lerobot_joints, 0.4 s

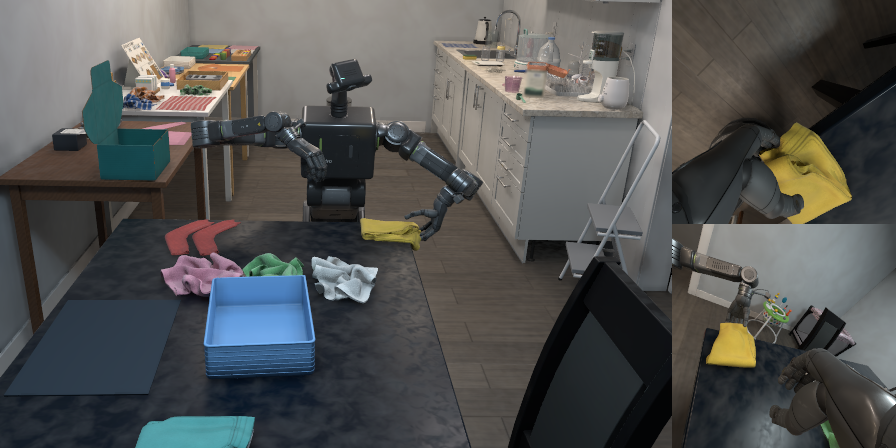R joints 116 54 -79 119 95 -56 16, 478 -83 953, 10 18 -98, 56 80 21, 31, tips 15 24 124, 21 70 125, 4 70 125, -13 71 122, -28 72 109. L joints 51 54 -24 98 96 -95 119, 504 246 789, 0 -95 -31, -1 -31 95, 63, tips 15 -7 125, 21 -87 125, 4 -84 125, -12 -84 121, -27 -85 110. Torso joints 133. Base. Camera 2601 -64 1632, -93 2 -37, 2 100 2
{"right_j1.pos": 116.0, "right_j2.pos": 53.6, "right_j3.pos": -79.0, "right_j4.pos": 119.3, "right_j5.pos": 95.4, "right_j6.pos": -56.3, "right_j7.pos": 15.9, "right_grip.pos": 32, "right_thumb_x.pos": 14.7, "right_thumb_y.pos": 23.9, "right_thumb_z.pos": 124.4, "right_index_x.pos": 20.9, "right_index_y.pos": 69.9, "right_index_z.pos": 125.2, "right_middle_x.pos": 3.7, "right_middle_y.pos": 70.0, "right_middle_z.pos": 125.3, "right_ring_x.pos": -12.5, "right_ring_y.pos": 70.6, "right_ring_z.pos": 121.6, "right_little_x.pos": -27.7, "right_little_y.pos": 72.2, "right_little_z.pos": 109.4, "left_j1.pos": 51.5, "left_j2.pos": 54.5, "left_j3.pos": -23.6, "left_j4.pos": 97.6, "left_j5.pos": 95.7, "left_j6.pos": -95.3, "left_j7.pos": 118.6, "left_grip.pos": 66, "left_thumb_x.pos": 15.1, "left_thumb_y.pos": -7.1, "left_thumb_z.pos": 124.5, "left_index_x.pos": 21.3, "left_index_y.pos": -86.5, "left_index_z.pos": 125.3, "left_middle_x.pos": 4.3, "left_middle_y.pos": -84.4, "left_middle_z.pos": 125.3, "left_ring_x.pos": -12.1, "left_ring_y.pos": -83.9, "left_ring_z.pos": 121.3, "left_little_x.pos": -27.5, "left_little_y.pos": -84.9, "left_little_z.pos": 109.6, "t1.pos": 133.1, "forward.pos": 0.0, "left.pos": 0.0, "turn_left.pos": 0.0}

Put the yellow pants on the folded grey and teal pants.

{"right_j1.pos": 116.0, "right_j2.pos": 53.6, "right_j3.pos": -79.0, "right_j4.pos": 119.3, "right_j5.pos": 95.4, "right_j6.pos": -56.3, "right_j7.pos": 15.9, "right_grip.pos": 33, "right_thumb_x.pos": 15.0, "right_thumb_y.pos": 24.4, "right_thumb_z.pos": 124.5, "right_index_x.pos": 20.9, "right_index_y.pos": 69.6, "right_index_z.pos": 125.2, "right_middle_x.pos": 3.7, "right_middle_y.pos": 70.1, "right_middle_z.pos": 125.3, "right_ring_x.pos": -12.5, "right_ring_y.pos": 70.7, "right_ring_z.pos": 121.6, "right_little_x.pos": -27.6, "right_little_y.pos": 71.6, "right_little_z.pos": 109.4, "left_j1.pos": 51.1, "left_j2.pos": 54.4, "left_j3.pos": -23.8, "left_j4.pos": 97.1, "left_j5.pos": 95.4, "left_j6.pos": -95.0, "left_j7.pos": 117.9, "left_grip.pos": 52, "left_thumb_x.pos": 15.1, "left_thumb_y.pos": -13.6, "left_thumb_z.pos": 124.5, "left_index_x.pos": 21.1, "left_index_y.pos": -78.3, "left_index_z.pos": 125.3, "left_middle_x.pos": 4.3, "left_middle_y.pos": -76.4, "left_middle_z.pos": 125.3, "left_ring_x.pos": -12.1, "left_ring_y.pos": -76.2, "left_ring_z.pos": 121.3, "left_little_x.pos": -27.7, "left_little_y.pos": -77.3, "left_little_z.pos": 109.3, "t1.pos": 133.1, "forward.pos": 0.0, "left.pos": 0.0, "turn_left.pos": 0.0}
